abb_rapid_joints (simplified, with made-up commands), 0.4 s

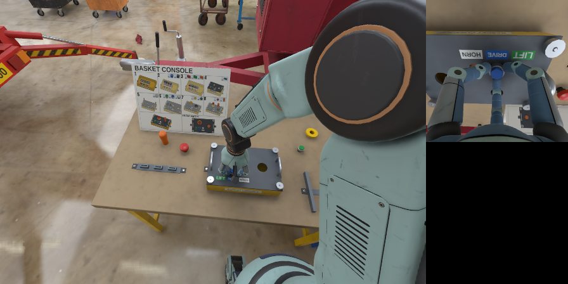R joints -26 24 124 -8 28 -28, 354 171 75, 0 -2 -100, 49 87 -2, 24, tips 0 -20 146, 17 10 146, -17 10 146. Torso joints 309. Base. Camera 41 217 701, 57 5 -82, 10 -100 0
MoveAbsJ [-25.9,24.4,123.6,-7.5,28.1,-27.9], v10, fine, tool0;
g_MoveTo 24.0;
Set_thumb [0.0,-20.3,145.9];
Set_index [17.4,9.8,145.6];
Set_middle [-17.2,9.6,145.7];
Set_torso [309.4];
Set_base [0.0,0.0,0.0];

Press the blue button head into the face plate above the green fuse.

MoveAbsJ [-25.9,24.5,123.5,-7.5,28.1,-27.9], v10, fine, tool0;
g_MoveTo 32.6;
Set_thumb [0.0,-24.3,145.9];
Set_index [21.7,12.1,145.5];
Set_middle [-21.4,11.9,145.8];
Set_base [0.1,0.1,0.0];
